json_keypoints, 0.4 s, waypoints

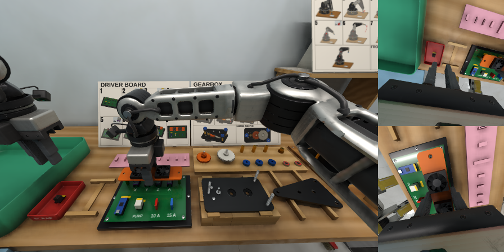R 386 100 71, 0 0 -100, 100 -1 0, 45. L 369 334 153, 0 0 -100, -1 -100 0, 21. Base. Camera 130 -3 376, 87 -3 -50, -3 -100 0
{"right": {"points": [386.1, 99.8, 191.4, 353.5, 100.7, 71.5, 418.6, 100.0, 71.4]}, "left": {"points": [368.5, 334.4, 273.2, 368.4, 314.0, 153.2, 368.9, 354.7, 153.2]}, "base": [0.0, 0.0, 0.000]}

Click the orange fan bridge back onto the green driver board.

{"right": {"points": [386.0, 99.5, 180.0, 358.3, 100.3, 60.1, 413.5, 99.7, 60.0]}, "left": {"points": [368.6, 334.3, 273.1, 368.5, 313.9, 153.1, 369.0, 354.6, 153.1]}, "base": [-0.2, 0.0, 0.000]}
